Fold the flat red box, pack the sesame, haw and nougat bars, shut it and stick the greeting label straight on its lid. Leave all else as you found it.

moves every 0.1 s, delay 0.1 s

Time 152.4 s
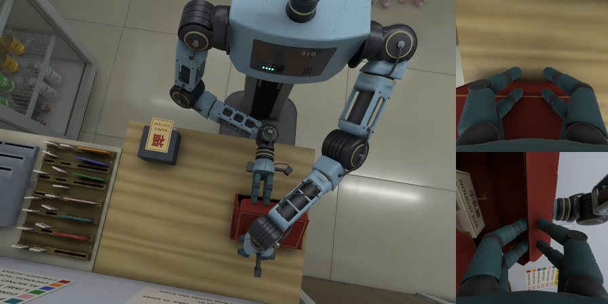C578 R521735263485485402502401515013t518487631i519516632m481516631r481488631e464735354 L518746226496596472401500514030t518523631i519477631m481478631r481523631e575697295

R501512505529500496500t500492500i500512498m500515499r500491500e504503510 L501495506502500500500
R501511505528500496500t500499500i500506499m500509499e506502506 L502494508503500500500
R501509505526500496500i500501499e508502502 L502495509504500500500
R501508504524500496500i500496500m500499500 L502495510505500499500
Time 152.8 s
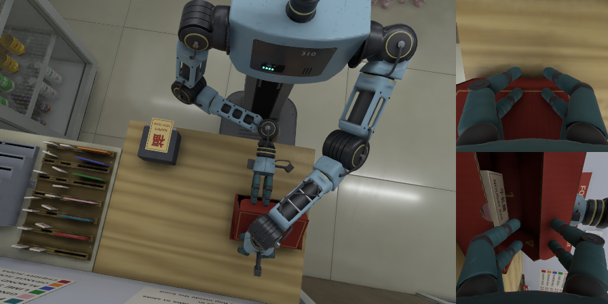C578 R521740264485518403498402482042t518476631i519534630m481534630r481477631e465736358 L518744228496597474401500515030t518523631i519477631m481477631r481523631e575697295

R501507504523500496500i500493500m500497500 L501495512505500499500
R501506504522500497500i500490500m500495500 L501495513505500499500r500500501
R501505504522500497500i500489500m500494500 L502495513505500499500
R501505503519500497500i500491500m500493500 L502496511
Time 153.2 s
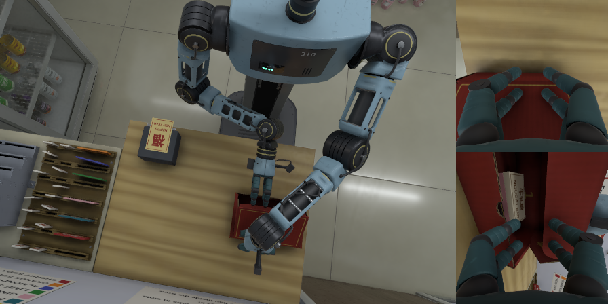C578 R522743266487543411494410457037t518476631i519529630m481533630r481477631e468737358 L518742231497598480401500515030t518523631i519477631m481477631r481523631e576697294

R501503502513500498500i500498500m500498501 L502497508503500500500
Ri500498501m500496501 Lm500499501
Rm500497501
Rm500496501
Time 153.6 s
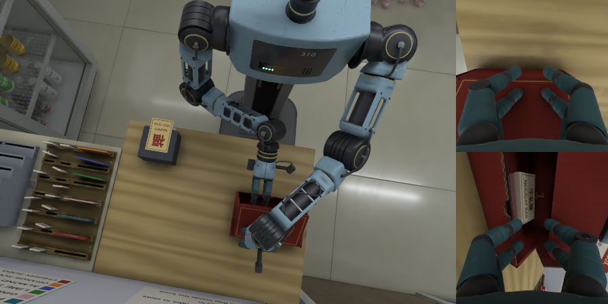C578 R522744266488556418492417445029t518479631i519524631m481527630r481479631e472737357 L519741233497598482401500515030t518523631i519477631m481477631r481523632e576697294

Rt500501500i500497499m500498500r500502500 Lr500500499
Rt500504499i500491497m500493498r500508498
R500500500501500500500m500494498r500507498
R500497500503500500500t500501499i500495499m500497499r500503499 L500502503500500500500m500499500
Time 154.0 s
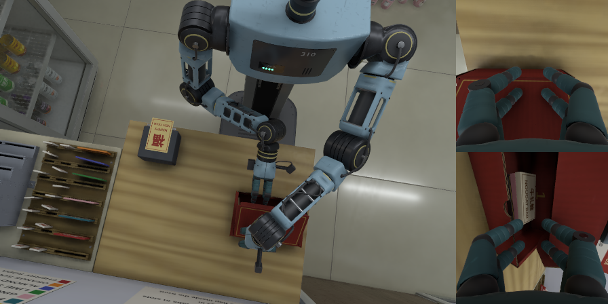C578 R522744267488556418492417444022t518481630i519519630m481520629r481483630e472737357 L519741233497598483401500515030t518523631i519477631m481477631r481523631e576697294

R500495501506501499500t500495501i500505502m500506503r500493502 L500503504499500500500
R500494502508501499500m500508503r500492502 L500504504
R500495501506500499500i500508502m500510503 L501505504
Ri500507501m500509502
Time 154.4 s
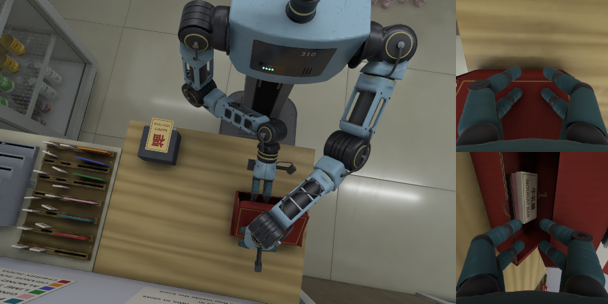C578 R522743267488562422491421439025t518478631i519519630m481519630r481479631e474737356 L518741233497598481401500515030t518523631i519477631m481476631r481523630e576698295

R500501500498500500500m500508502 L500500501500500500500r500501501
Ri500506501m500508502
Ri500505501m500507502
Ri500501500 L501500502
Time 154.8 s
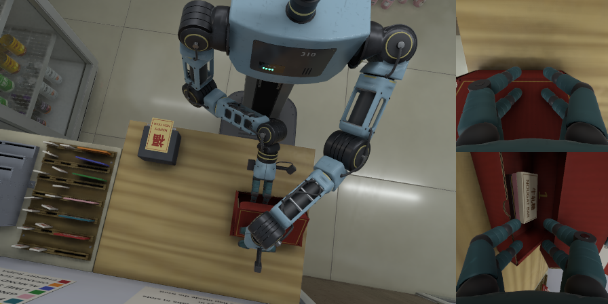C578 R522743267488561422491421439031t518477631i519524631m481525632r481477631e474737356 L518740233497598481401500515030t518523631i519477631m481476631r481522631e576697294

Ri500499500
Ri500498500m500503500 Lm500501500
Ri500498500m500502500
R500499501m500501500 L501503503
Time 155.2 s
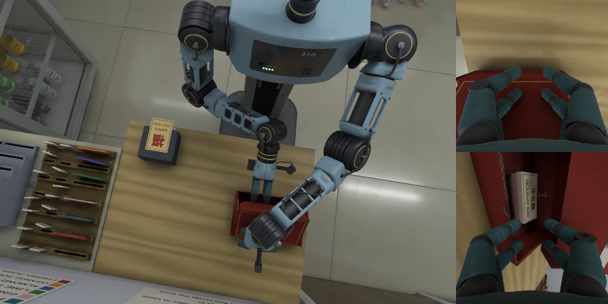C578 R522743267488561422491421440031t518477631i519524631m481526632r481477631e474737356 L518740233497598481401500515030t518523631i519477631m481477631r481523631e576698294

R501497502503500500500 L502506505
R501496502504500500500m500500499 L502509506
R501497502 L502510507
R500499502m500501500 L502508505
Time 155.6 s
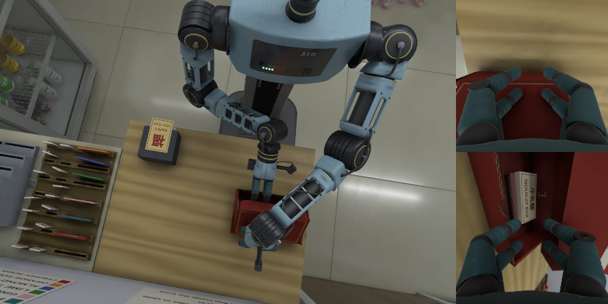C578 R522743268488563424490423437030t518477631i519523631m481524631r481477631e475737355 L519741234497598481401500515030t518523631i519477631m481478631r481523631e577698295

R501501503m500501500 L502506504501500500500r500502501
R501501504 L501507505m500499501
R501501504m500500501 L501507505
L501505504501500500500
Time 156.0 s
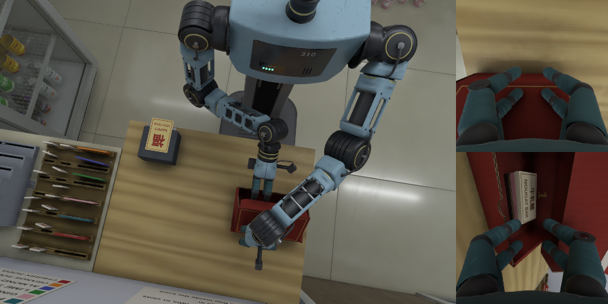C578 R522743268488564424490423437030t518477631i519523631m481524631r481477631e475737356 L519742234497598482401500515030t518523631i519477631m481478631r481523631e577699295

R500500502 L501505504
Lm500498501
L501505504
Rm500500499
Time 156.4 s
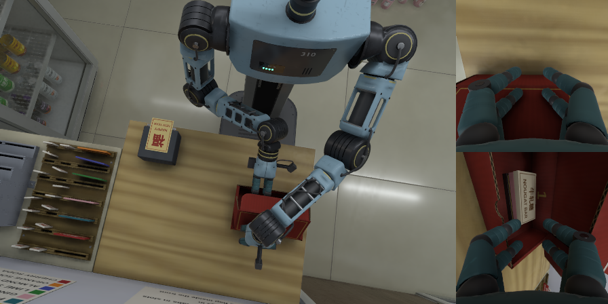C578 R522743269488564424490423437030t518477631i519523631m481524632r481477631e475737356 L519743235497598483401500515030t518523631i519477631m481478631r481524632e577700295

Rm500499499
hold
Lm500498501r500499500
R501499502
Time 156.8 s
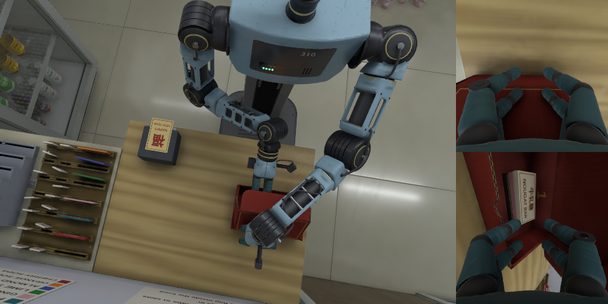C578 R522743269488564424490423437030t518477631i519523631m481523631r481477631e475737356 L519743235497598483401500515030t518523631i519477631m481478631r481524632e577700295

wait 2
Lm500497500
Lr500500499
hold
Lr500500499
R501499502
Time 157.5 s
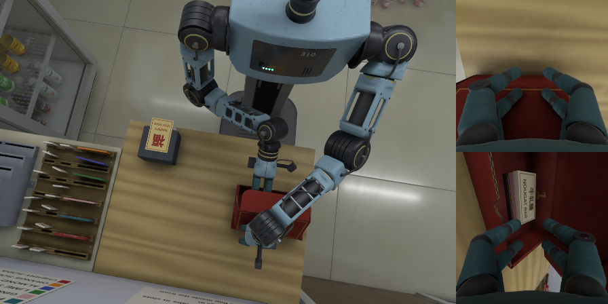C578 R522743269488564424490423437030t518477631i519523631m481523631r481477631e475737356 L519743235497598483401500515030t518523631i519477631m481477631r481523631e577700295

R502499509495500501500
R503498519489500502500
R504500524484500502500 Lr500499500
R504504523483500502500
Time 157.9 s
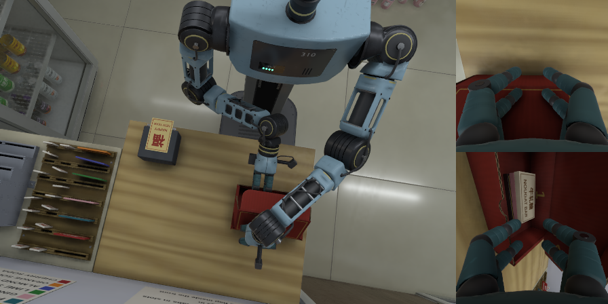C578 R523742273487556418492417445030t518477631i519523631m481523631r481477631e472737360 L519744235497598483401500515030t518523631i519477631m481477631r481523631e577700295

R503510516483500502500 Lr500499501
R502516510484500503500
R501517503487500502500 Lm500498501
R501514498490500502500
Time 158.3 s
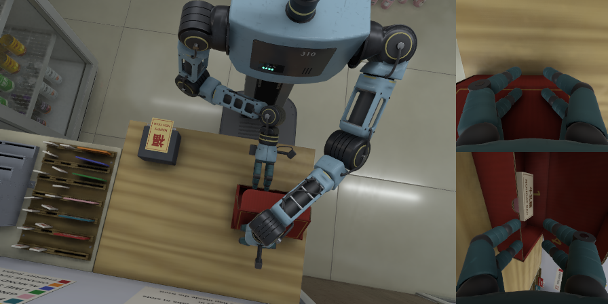C578 R523746277485539409494408461030t518477631i519523631m481523631r481477631e467737366 L519744235497598483401500515030t518523631i519477631m481476631r481523631e577700295

R500509496 L501496503499500500500
L501491505498500500500
R500501499499499500500 L501486508
L501483510497500500500
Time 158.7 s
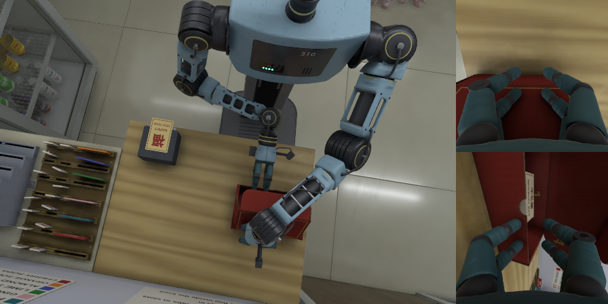C578 R523748276485535407495406466029t518477631i519523631m481523631r481478631e466737366 L519742236497598481401500515030t518523631i519477631m481475632r481523632e578700295

L501482512m500501500
Rr500499500 L502482513497500500500
L502483515498500500500m500502499r500501499
Rr500499501 L503483516497500501500
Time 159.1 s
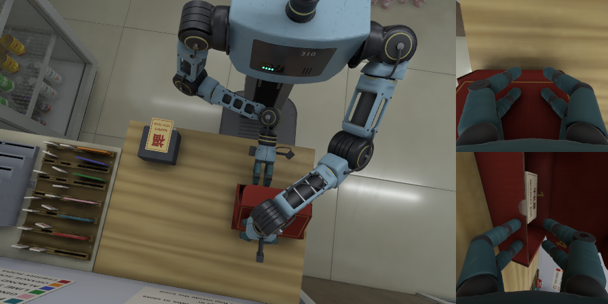C578 R524748277486534407495406466030t518477631i519523631m481523631r481477631e466737366 L519735240497597477401500515030t518523631i519477631m481475632r481523631e581702295

L503486517497500501500m500503499
L503490518497500501500
L502495519496500500500
L502498520496500500500m500504499
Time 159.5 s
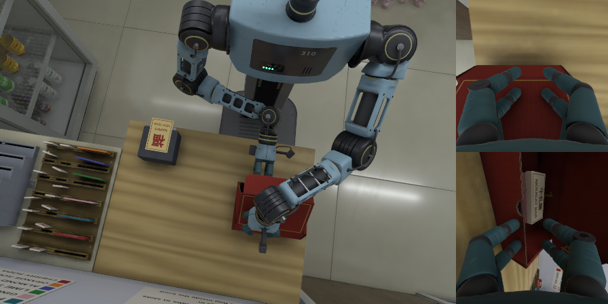C578 R524749278486535407495406465032t518475631i519523631m481523631r481475631e466737366 L520730245495596472401500516030t518523631i519477631m481475631r481523630e584705296

Rr500502500 L502501517497500500500
Rt501504500r500503500 Lr500501501
Rr500504500 Lm500505499
R498499491498501500500t501505500r500505500
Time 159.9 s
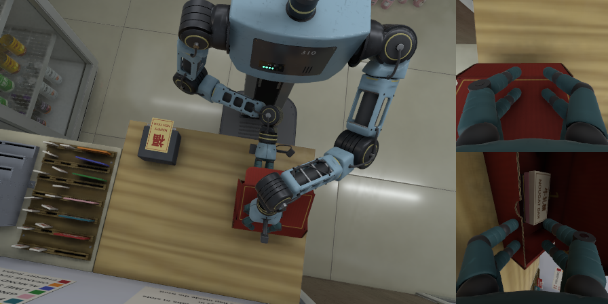C578 R524749278486536408495407464033t519474631i519523631m481523631r481474631e466737367 L521728247495595468401500516030t518523631i519477631m481475631r481523630e586707297

Rt500506500r500506500
hold
Rt500507500r500506500 L500506502m500506500r500501502
Rr500507500 L500503497502498500500e499496497
Rt500507500 L500505492m500506499
Rt500507500r500507500 L499508489503499499500m500506499
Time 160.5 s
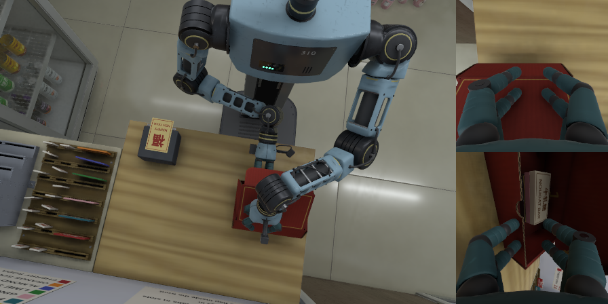C578 R524749278486536408495407464032t519475631i519523631m481523631r481475631e466737366 L521729247495595469401500515030t518523631i519477631m481476631r481523631e586706297

Rt500507499 L498512487504500499500
L498514487505500499500m500503499r500499500
L498515487506500499500
Rr500504499 L498515488506500499500r500498499
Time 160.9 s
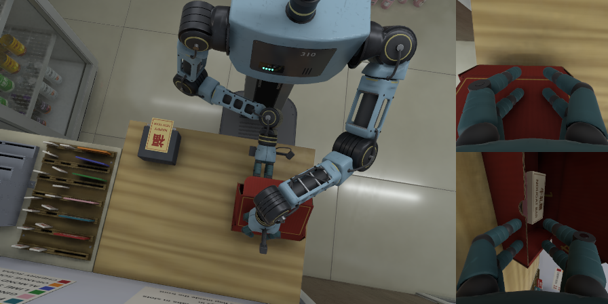C578 R524749276486535407495406465028t519478632i519523631m481523631r481478632e466737366 L520732242496596472401500514030t518523631i519477631m481479631r481525632e584704295

Rt500503499r500503499 L498513489505500500500m500501500
R500498501500500500500 L499511491504500500500m500499500r500498499
R500495510506499499500t500499500r500501499e498499501 L503502492505500505500r500498499
R499491521514499497500t500496500r500498500e498499506 L508492492508501511500m500497501r500500499
